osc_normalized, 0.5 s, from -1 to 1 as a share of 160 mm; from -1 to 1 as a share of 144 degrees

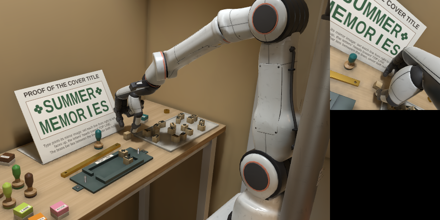R 616 -43 52, 5 1 -100, 100 -5 5, 24, tips 21 35 177, 22 99 178, 9 62 105, -14 57 94, -30 56 84. Base. Camera -209 731 571, 60 -71 -37, -75 -66 5

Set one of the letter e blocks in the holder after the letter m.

[0.004, -0.034, 0.009, 0.145, -0.006, 0.008, 0.65, 0.000, 0.000, 0.000, 0.000, 0.000, 0.000, 0.000, 0.000, 0.000, 0.000, 0.000, 0.000, 0.000, 0.000, 0.000, 0.000, 0.000, 0.000]
